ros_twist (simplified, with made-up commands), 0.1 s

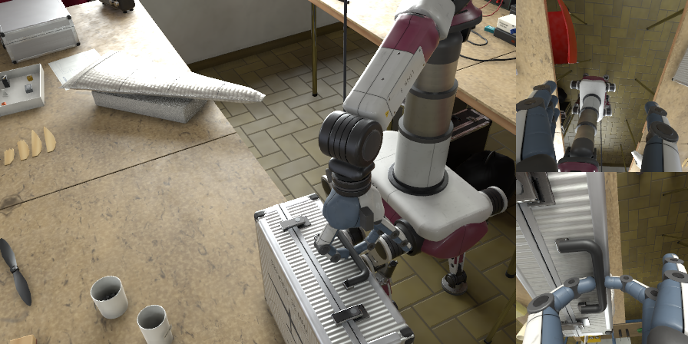R 549 -600 276, 10 -1 -99, 8 100 0, 9, tips 0 -17 128, 23 90 139, 0 9 130, -23 90 139. L 454 -73 487, 0 0 -100, 0 -100 0, 126, tips 0 76 145, 23 -74 147, 0 -74 147, -23 -74 147. Camera 1023 -926 948, -72 26 -64, 40 91 -9

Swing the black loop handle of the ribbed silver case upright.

right_twist: {linear: {x: 0.000, y: -0.002, z: 0.019}, angular: {x: 0.00, y: 0.00, z: 0.00}}
right_gripper: {position: 0.000}
right_thumb: {thumb_x: 0.000, thumb_y: 0.000, thumb_z: 0.000}
right_index: {index_x: 0.000, index_y: -0.013, index_z: 0.009}
right_middle: {middle_x: 0.000, middle_y: 0.000, middle_z: 0.000}
right_ring: {ring_x: 0.000, ring_y: -0.013, ring_z: 0.009}
left_twist: {linear: {x: 0.000, y: 0.000, z: 0.000}, angular: {x: 0.00, y: 0.00, z: 0.00}}
left_gripper: {position: 0.126}
left_thumb: {thumb_x: 0.000, thumb_y: 0.000, thumb_z: 0.000}
left_index: {index_x: 0.000, index_y: 0.000, index_z: 0.000}
left_middle: {middle_x: 0.000, middle_y: 0.000, middle_z: 0.000}
left_ring: {ring_x: 0.000, ring_y: 0.000, ring_z: 0.000}
